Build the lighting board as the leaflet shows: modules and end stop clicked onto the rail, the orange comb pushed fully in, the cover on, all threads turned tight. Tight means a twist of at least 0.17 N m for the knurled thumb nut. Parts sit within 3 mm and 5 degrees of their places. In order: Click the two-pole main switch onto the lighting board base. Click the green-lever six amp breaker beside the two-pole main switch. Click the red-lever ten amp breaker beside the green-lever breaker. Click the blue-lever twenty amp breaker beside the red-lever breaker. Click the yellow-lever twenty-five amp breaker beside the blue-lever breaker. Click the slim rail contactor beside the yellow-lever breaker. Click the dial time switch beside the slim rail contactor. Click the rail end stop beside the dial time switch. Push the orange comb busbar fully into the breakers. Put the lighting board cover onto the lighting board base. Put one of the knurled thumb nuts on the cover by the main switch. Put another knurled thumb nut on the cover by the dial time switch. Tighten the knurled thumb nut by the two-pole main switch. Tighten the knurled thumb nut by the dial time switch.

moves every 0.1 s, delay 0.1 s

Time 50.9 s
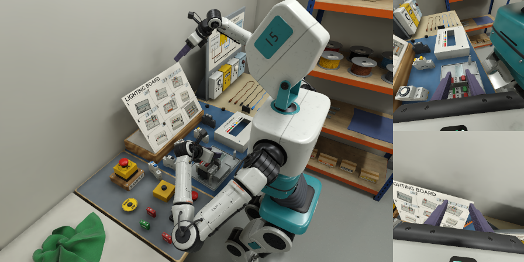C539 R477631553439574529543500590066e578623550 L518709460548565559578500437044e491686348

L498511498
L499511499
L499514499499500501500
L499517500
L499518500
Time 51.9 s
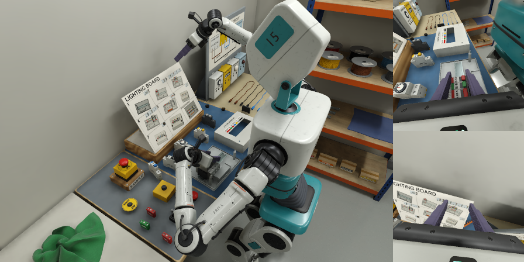C539 R478631553439574529543500590066e579623550 L517712459548564560578500437044e492686346

hold
hold
hold
hold
hold
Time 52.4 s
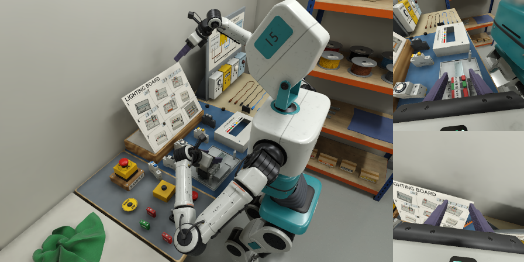C539 R477631553439574529543500590066e578623550 L517712459548565559578500437066e492687347

hold
R498507491500497500500 L498490496
R495514480500494500500 L495478493
R492520470500491501500 L493468491
R490525463500488502500 L493460492
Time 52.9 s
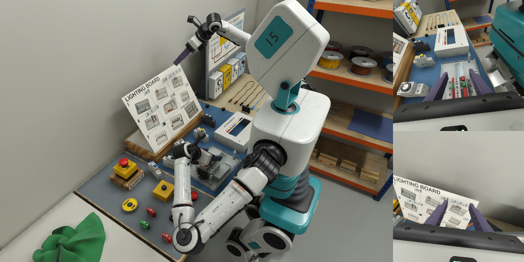C539 R476635547438574525538500593066e578625550 L516705457547566559578500437066e491684346

R489528459500486502500 L496454496
R488529457499486502500 L499451499
R488529456499486502500 L500450500
R489530456499486502500 L500450501
R490530456500486501500e492513498 L500450501
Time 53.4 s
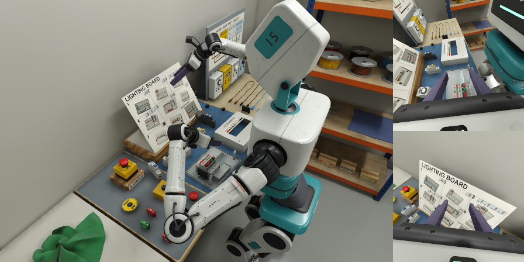C539 R469652522430571506510502599066e575636552 L514677455547566559578500437066e482675354

R490529457500486501500 L500451500
R490529457499486502500 L501455500
R490530456499486502500 L501459501
R490529457500487502500 L500468501
R490529456500487502500 L500478500
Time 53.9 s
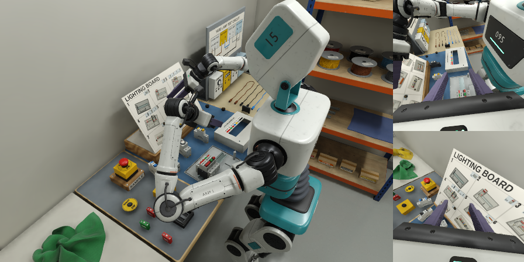C539 R464667500429569489487502599066e570643550 L514655456547566559578500437066e476666364

R490529456499486502500 L500489500
R490529457499486502500
R490529458500486502500
R491529457500486502500
R491529457499486502500
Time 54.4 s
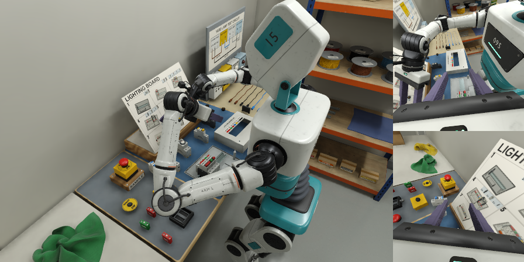C539 R459683476432567471462501592066e562653544 L514651456547566559578500437066e474662367

R491529457499487502500
R492527460500488502500
R493525464500488502500
R495519472500491501500
R497513481500494501500 L500500500
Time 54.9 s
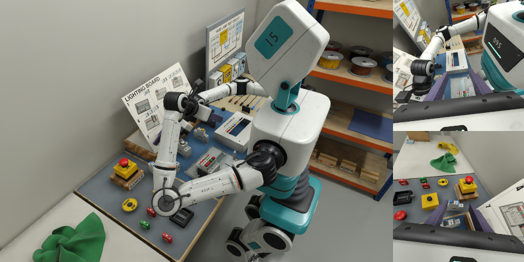C539 R454698455438565455441500581066e554663534 L514651456547566559578500437066e474662367

R498506490
hold
hold
hold
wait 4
R497508498500499500500
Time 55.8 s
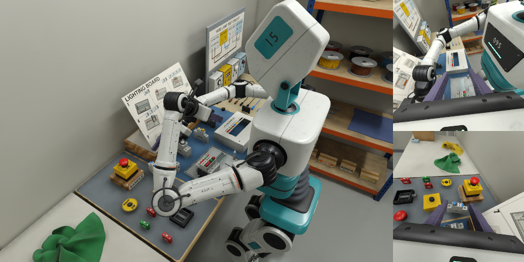C539 R454700451440564453438500579066e552665530 L514651456547566559578500437066e474662366

R494517495
R492523493
R491525493
R492521494
R495516495
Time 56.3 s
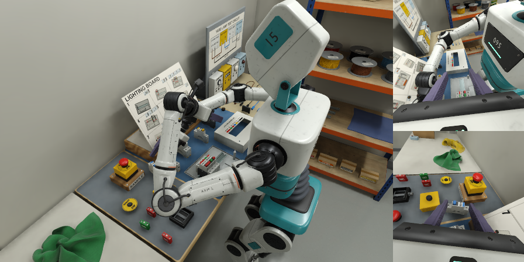C539 R450710448440564452437500578066e550671525 L514651455547566559578500437066e474662366

R497508498500500500500
hold
R500500500
R500500500500500500460
R500500500500500500460
R500500500500500500460
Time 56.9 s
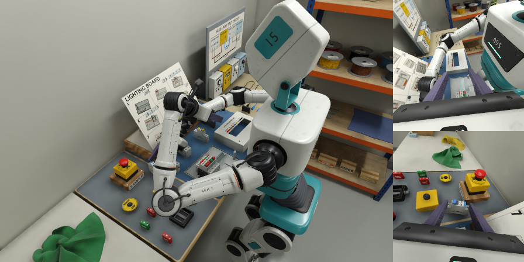C539 R449713447440564452437500578066e550672524 L514651456547566559578500437066e474662366

hold
R500500500500500500460
R500500500500500500460
R500500500500500500490
R500500500500500500490
R500500500500500500490
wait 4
R500490500
R500480500
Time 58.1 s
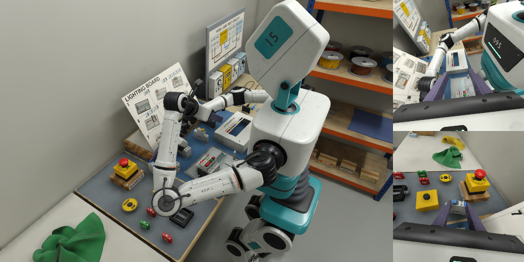C539 R449713447440564452437500578044e550671524 L514651456547566559578500437066e474662366

R500472500
R500469500
R500474500
R500481499
R500490499
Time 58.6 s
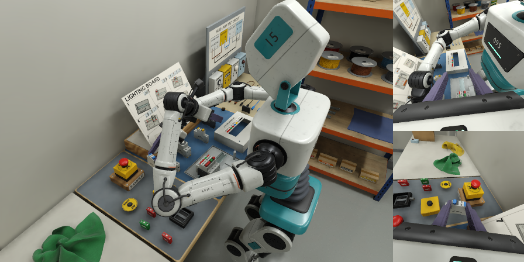C539 R449699447440564452437500578044e548664525 L514651456547566559578500437066e474662366

hold
hold
B499500500
B490500500
B475500500
R502498499 B462500501
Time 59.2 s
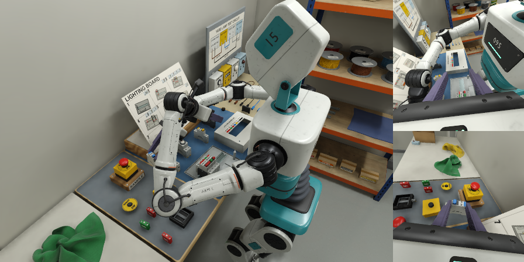C539 R451698446441564452437500578044e552664522 L516651454548566559578499437066e478662364

B458500501
B464500501
B479500500
hold
hold
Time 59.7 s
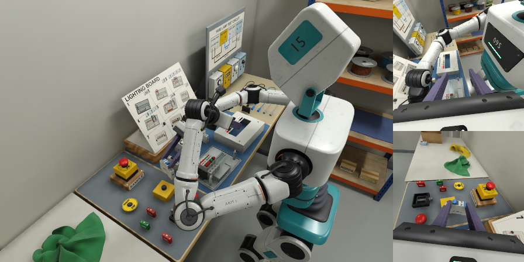C539 R466697435440564452437499578044e565664514 L532650444547566559578500438066e491662355

hold
hold
hold
hold
hold
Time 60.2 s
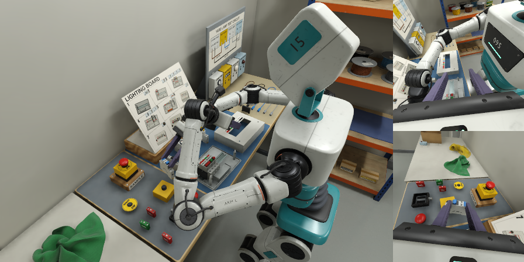C539 R465697436440564452437500578044e564664514 L530651445547566559578500437066e490662356

R508491504500499500500 L507492495
R518482508500498500500 L515484490
R528475513500497500500 L523476486
R535473515500497500500 L528472482
R540474518500496500500 L529470481
